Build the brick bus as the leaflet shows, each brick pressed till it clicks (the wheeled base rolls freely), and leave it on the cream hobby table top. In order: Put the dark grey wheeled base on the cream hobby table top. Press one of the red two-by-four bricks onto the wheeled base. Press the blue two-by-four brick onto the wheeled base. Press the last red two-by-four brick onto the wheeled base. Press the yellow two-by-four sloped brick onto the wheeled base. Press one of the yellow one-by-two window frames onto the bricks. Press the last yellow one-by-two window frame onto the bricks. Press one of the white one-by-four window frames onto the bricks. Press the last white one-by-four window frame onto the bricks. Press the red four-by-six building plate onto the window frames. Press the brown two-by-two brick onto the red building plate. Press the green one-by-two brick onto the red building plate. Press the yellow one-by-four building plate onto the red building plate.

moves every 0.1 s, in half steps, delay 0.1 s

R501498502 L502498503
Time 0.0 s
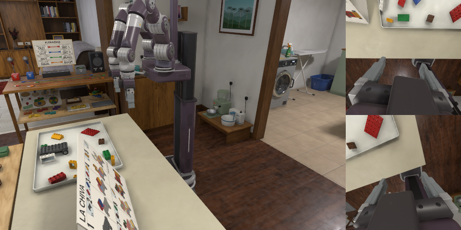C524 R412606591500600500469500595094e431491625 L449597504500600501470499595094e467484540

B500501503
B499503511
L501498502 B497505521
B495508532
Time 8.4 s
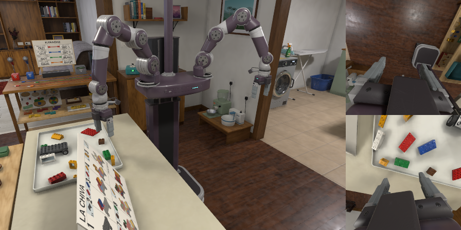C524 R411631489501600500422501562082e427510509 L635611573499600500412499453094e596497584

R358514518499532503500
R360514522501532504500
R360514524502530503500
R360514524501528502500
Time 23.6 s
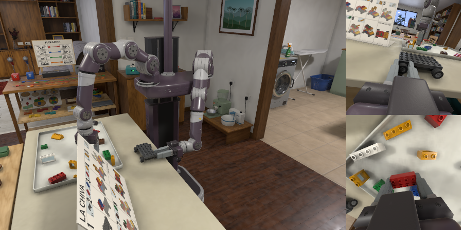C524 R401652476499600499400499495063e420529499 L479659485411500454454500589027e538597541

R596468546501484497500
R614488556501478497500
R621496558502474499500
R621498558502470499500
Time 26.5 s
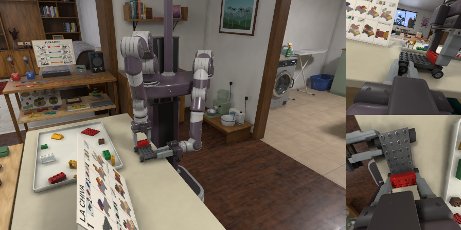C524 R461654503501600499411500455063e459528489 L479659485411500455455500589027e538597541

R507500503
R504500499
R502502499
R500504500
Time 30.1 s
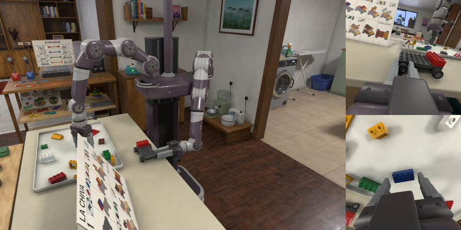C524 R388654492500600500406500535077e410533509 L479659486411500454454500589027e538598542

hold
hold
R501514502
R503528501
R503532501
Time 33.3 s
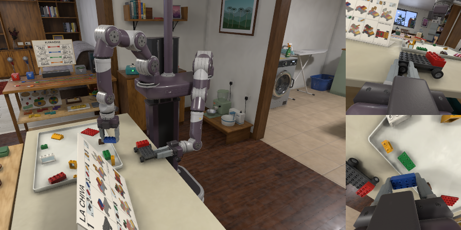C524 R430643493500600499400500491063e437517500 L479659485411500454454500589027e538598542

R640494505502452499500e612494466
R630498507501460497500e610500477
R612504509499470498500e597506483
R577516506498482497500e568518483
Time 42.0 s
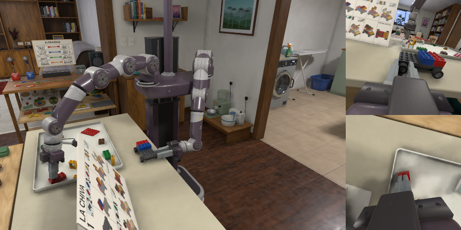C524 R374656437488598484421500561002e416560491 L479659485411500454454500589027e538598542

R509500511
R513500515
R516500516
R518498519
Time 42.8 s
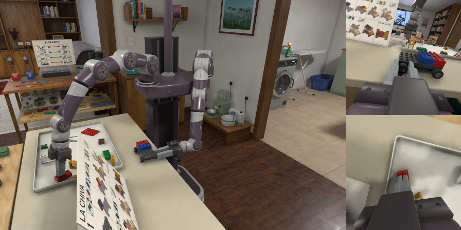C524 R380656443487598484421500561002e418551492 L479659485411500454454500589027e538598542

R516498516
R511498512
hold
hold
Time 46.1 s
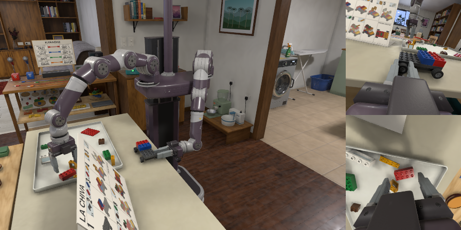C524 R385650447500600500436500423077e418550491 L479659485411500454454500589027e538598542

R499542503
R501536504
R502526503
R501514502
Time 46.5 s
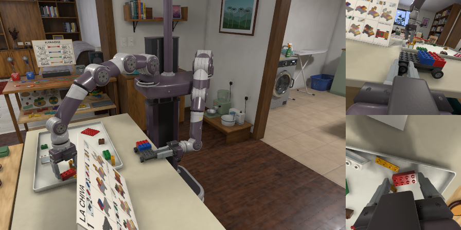C524 R385659447500600500438500422077e418559491 L479659485411500454454500589027e538598542

hold
hold
R501498502500500500460
R501498502500500500460
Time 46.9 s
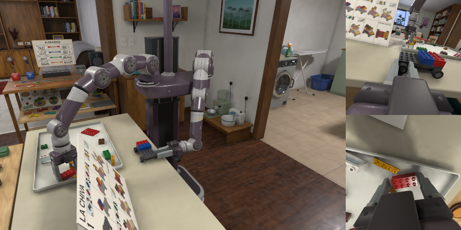C524 R385661447500600500438500422075e418560491 L479659485411500454454500589027e538598542

R501498502500500500460
R501498502500500500490
R502498503500500500490
R502498503498500501490
hold
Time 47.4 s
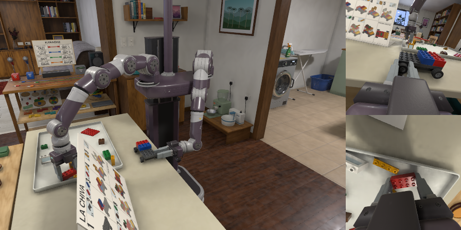C524 R385661447500600500438500422063e418560491 L479659485411500454454500589027e538598542

R499498503
hold
hold
hold
R501478502
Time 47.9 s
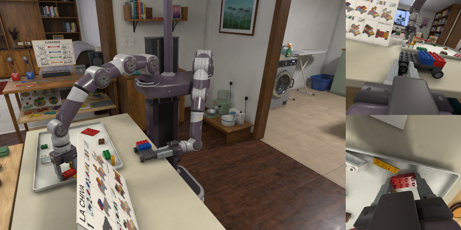C524 R385661447500600500438500422063e418560491 L479659485411500454454500589027e538598542

R504454502
R518426509
R541414521502502499500
R577434540502508499500
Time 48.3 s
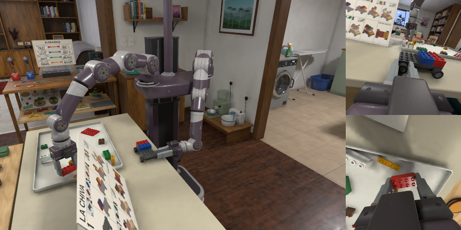C524 R387650448499600499438498422063e420544491 L479659485411500454454500589027e538598542

R612468555502514499500
R629488563502518499500
R633492565502520496500
R633492565502522496500
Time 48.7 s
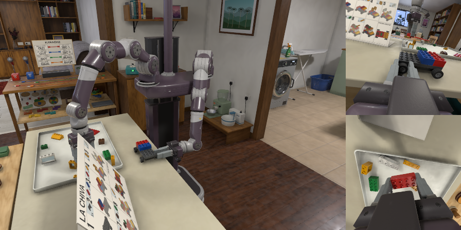C524 R409644459498600499430498429063e431527493 L479659485411500454454500589027e538598542

R633492565501524497500
R633492565502524499500
R633494565501522497500
R633496565501522497500
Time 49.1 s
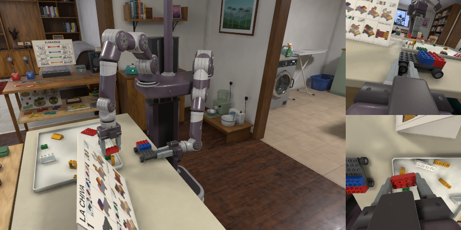C524 R433643470499600499420498440063e442520493 L479659485411500454454500589027e538598542

R629496563501520497500
R619500560502516499500
R602504552502512499500
R569514535
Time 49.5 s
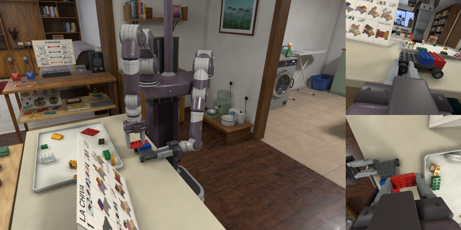C524 R462643484500600499412500453063e464517492 L479659485411500454454500589027e538598542

R542520520502502499500
R519514507
hold
hold
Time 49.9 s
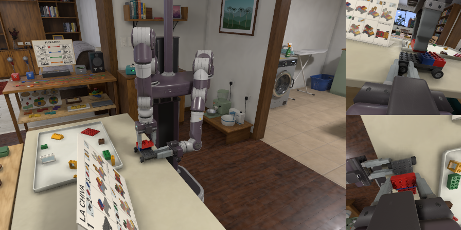C524 R469646488500600500411500455063e469520493 L479659485411500454454500589027e538598542

hold
hold
R501504502
R502512499500498500500
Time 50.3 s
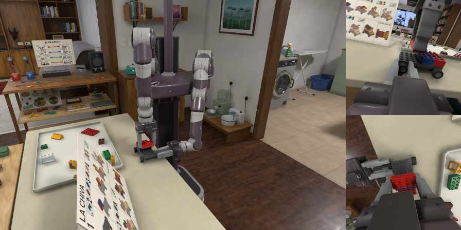C524 R469646487500600500411500454063e469520493 L479659485411500454454500589027e538598542

R502518499
R500520500
R501518504
R499514506
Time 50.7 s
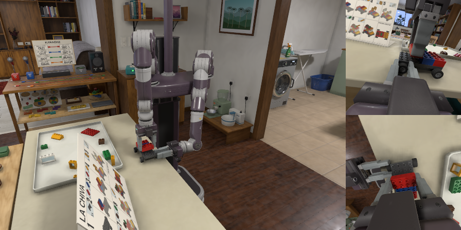C524 R469651487500600500411500454063e469524491 L479659485411500454454500589027e538598542

R499512506
R499510506
R499506503
R498502501
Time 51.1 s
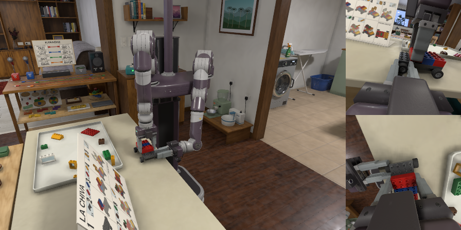C524 R469653487500600500411500454063e469526490 L479659485411500454454500589027e538598542

hold
R498502504
R501502504
R503502505
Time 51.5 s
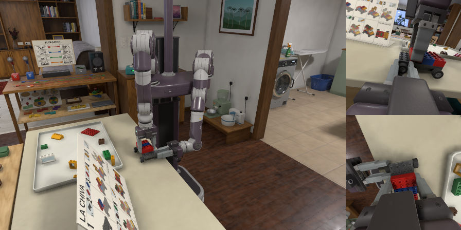C524 R469653487500600500411500454063e468526490 L479659485411500454454500589027e538598542

hold
R503504505
R502508503
R501512504
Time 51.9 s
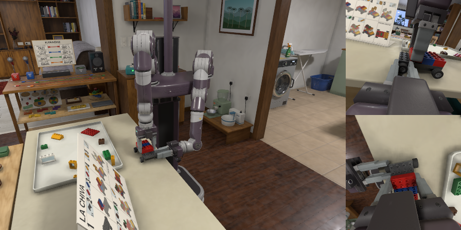C524 R469653488500600500411500454063e469526490 L479659485411500454454500589027e538598542

R501516504
R501520504
R501518504
hold
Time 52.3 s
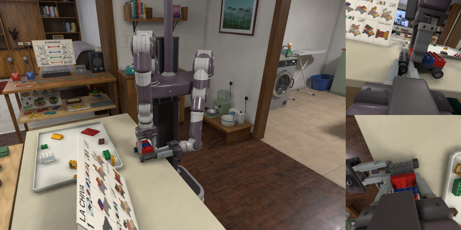C524 R469654488500600500411500454063e469527489 L479659485411500454454500589027e538598542

hold
R501508504
R501500504500500500510
R501498504
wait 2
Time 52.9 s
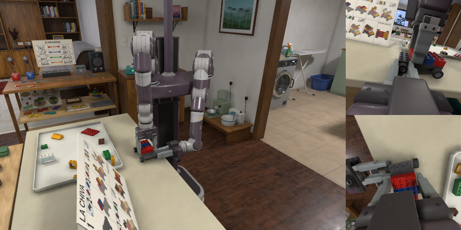C524 R469654488500600500411500454073e469527490 L479659485411500454454500589027e538598542

R501494502
R499480503
R493462504
R465454512500504500500
R431458522500508500504
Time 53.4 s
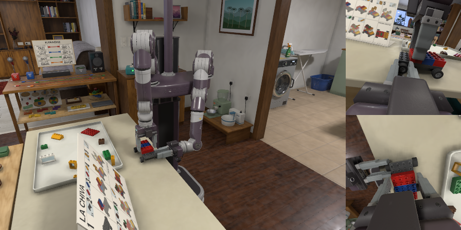C524 R468649488500600500411500454073e466521493 L479659485411500454454500589027e538598542

R400474534500512500500
R383490540501516502500
R375498543501518502500
R372500543501520502500
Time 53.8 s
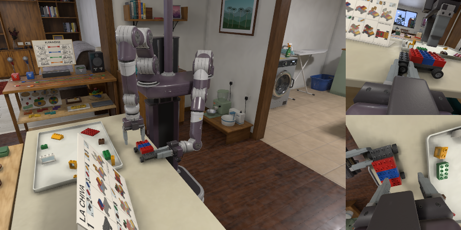C524 R446645495501600500407500463077e444518500 L479659485411500454454500589027e538598542

R373502544501524502500e386504545
R373502544499526503500
R374502541499526503500
R375502543498526501500
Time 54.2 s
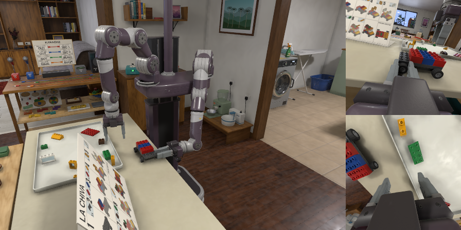C524 R420645503500600500402500478077e423519511 L479659485411500454454500589027e538598542

R373502544500528500500
R369502545499528503500
R370502546501528502500
R370502546501528502500
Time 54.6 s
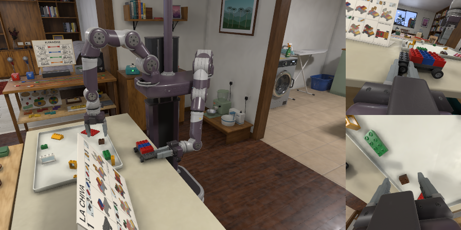C524 R393646511501600499400501497077e408522523 L479659485411500454454500589027e538598542

R369502545501526502500
R370502544502524503500
R370500544502524503500
R370500544501524502500
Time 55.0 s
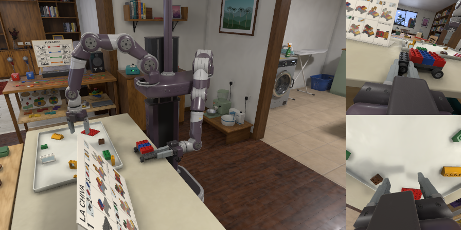C524 R367646520501600500401501515077e398530532 L479659486411500454454500589027e538598542

R370502544499520503500
R375504543501518504500
R392516536502514503500
R415530528501508502500
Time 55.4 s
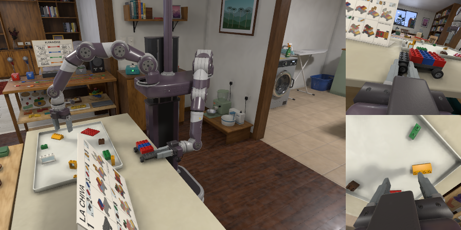C524 R340647528501600500404501529077e390546539 L479659486411500454454500589027e538598542

R449538517499504503500e479580512
R477536508
R495522503
hold
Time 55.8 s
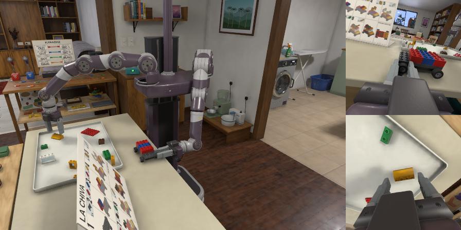C524 R331653531501600500405501532077e387557541 L479659486411500454454500589027e538598542

hold
hold
hold
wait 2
R503498498
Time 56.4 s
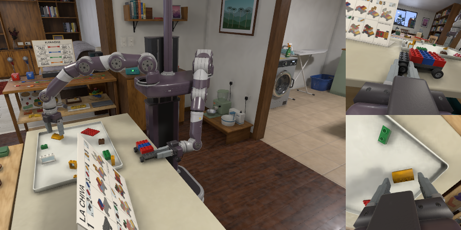C524 R331655531500600500405500532077e387557541 L479659486411500454454500589027e538598542

hold
hold
hold
R503512498
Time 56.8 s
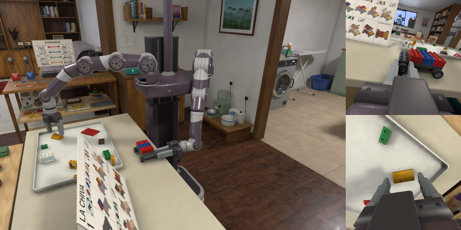C524 R331655531500600500405500532077e387557541 L479659486411500454454500589027e538598542

R505524497
R505528497
R503522498500502500500
R503512501
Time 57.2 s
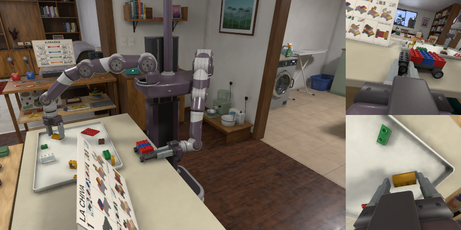C524 R331659530500600500405500532077e387561540 L479659486411500454454500589027e538598542

R503506501
hold
hold
R503496501500500500460
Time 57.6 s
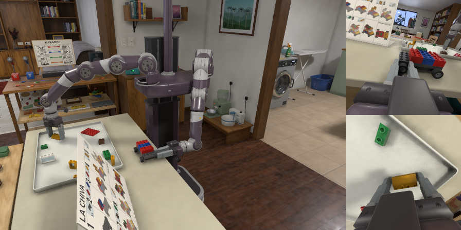C524 R331661530500600500405500532077e388564540 L479659486411500454454500589027e538598542

R503498501500500500460
R503498501500500500460
R503498501500500500490
R503498501500500500490
R503498501500500500490
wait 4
R503478501
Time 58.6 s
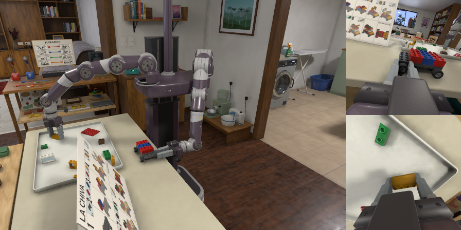C524 R331661530500600500405500532063e388564540 L479659486411500454454500589027e538598542

R504454499
R516424494500498500500
R539416486500496500500
R578436472500492500500
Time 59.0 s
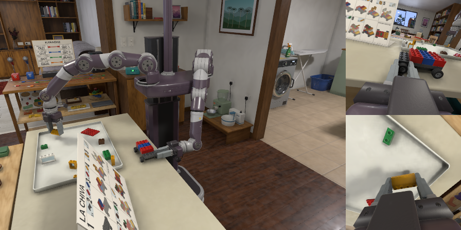C524 R335648529499600500405499531063e388547539 L479659486411500454454500589027e538598542

R616470461501486497500
R635488453501482497500
R638494451501480497500
R637494454501478497500
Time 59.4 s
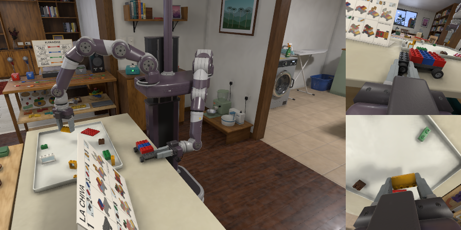C524 R356644521499600500403499522063e394532534 L479659486411500454454500589027e538598542

R637496454501476497500
R636496452499474498500
R636496452499474498500
R637496454501474497500
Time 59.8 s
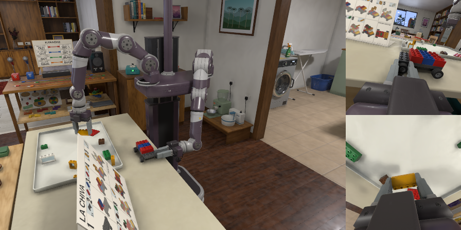C524 R387644510499600500400499503063e407520521 L479659486411500454454500589027e538598542

R637496454501472497500
R636496452499472498500
R637496454499472498500
R639496455501474497500
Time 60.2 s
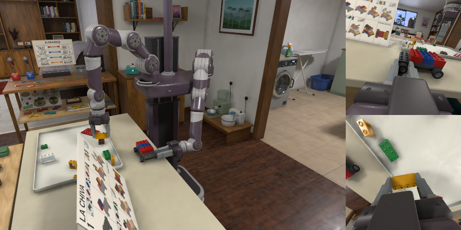C524 R411643502499600500401499486063e417517511 L479659486411500454454500589027e538598542

R639498455502474499500
R637498454500474500500
R636498455499476498500
R636496455499478498500
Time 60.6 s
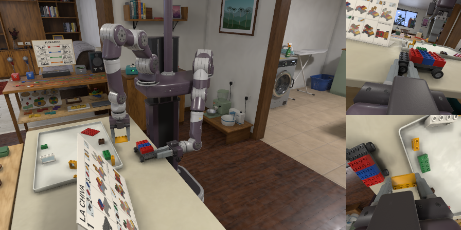C524 R443643491499600500406499467063e445516495 L479659486411500454454500589027e538598542

R631498455499480498500
R620502460499484498500
R603506463499488498500
R570512472499492498500
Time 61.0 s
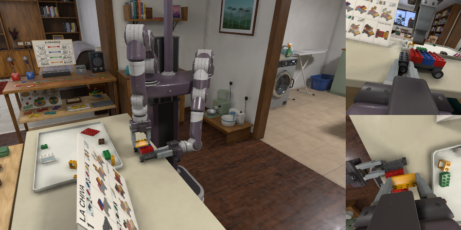C524 R467643483499600500410499456063e467517489 L479659485411500454454500589027e538598542

R542518484
R519512492
R508504497
R502498499
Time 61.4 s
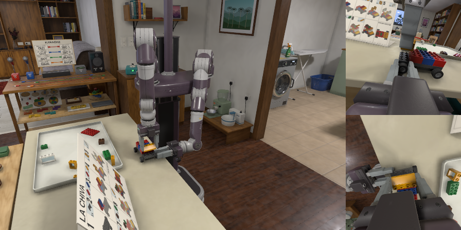C524 R473646480500600500411500455063e472520488 L479659485411500454454500589027e538598542

Re500498476
Re500498476
Re502498474
Re502498474
Re502498474
Re502498474
Re502498474
R499498503
Re500498476
R499498503
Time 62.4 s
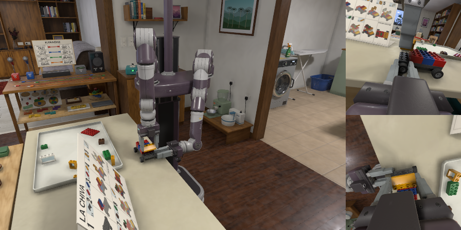C524 R473646480500600500411500455063e472520488 L479659485411500454454500589027e538598542

hold
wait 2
R502504499
R502512496
R502520499
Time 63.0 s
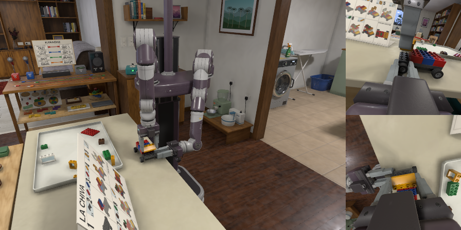C524 R473648480500600500411500455063e472521488 L479659485411500454454500589027e538598542

R501522502
R501518504
R499514506
R499512506e496514505 Le501500502
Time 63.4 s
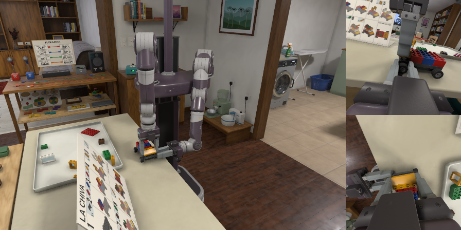C524 R473652480500600500411500455063e472525486 L479659485411500454454500589027e538598542

R499512506
R499506503
R498502501
hold
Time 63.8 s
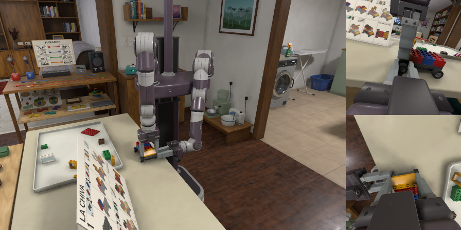C524 R473653480500600500411500455063e472527487 L479659485411500454454500589027e538598542

R498502504
R501502504
hold
R503504505
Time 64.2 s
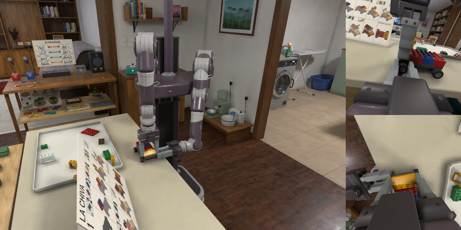C524 R473653480500600500411500455063e472527487 L479659485411500454454500589027e538598542

R502504503
R502508503
R499512503
R499518503
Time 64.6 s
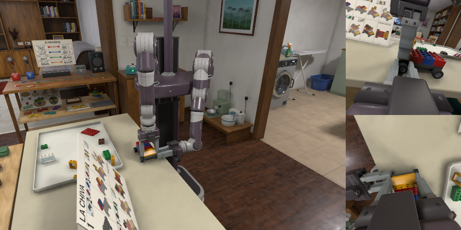C524 R473653480500600500411500455063e472527487 L479659485411500454454500589027e538598542

R499522503
hold
hold
R499508503
R499502503500500500510
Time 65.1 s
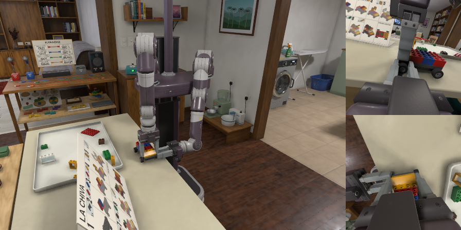C524 R473654480500600500411500455063e472528487 L479659485411500454454500589027e538598542

R499500503
hold
hold
R502494503
